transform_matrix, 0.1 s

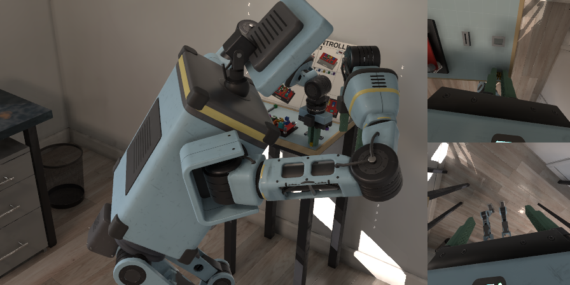R 411 -132 1102, 0 0 -100, 0 -100 0, 110. L 469 328 837, 1 0 -100, 59 -81 1, 11. Base. Camera -87 -1296 1757, 11 87 -48, 99 -12 0
right matrix: 1.000 0.000 0.000 0.411 0.000 -1.000 0.000 -0.132 0.000 0.000 -1.000 1.102; gripper: 0.110
left matrix: 0.805 0.593 0.012 0.469 0.593 -0.805 0.002 0.328 0.010 0.006 -1.000 0.837; gripper: 0.011
base: 0.000 0.000 0.000

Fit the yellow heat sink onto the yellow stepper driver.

left matrix: 0.815 0.579 0.012 0.469 0.579 -0.816 0.001 0.329 0.010 0.006 -1.000 0.859; gripper: 0.007
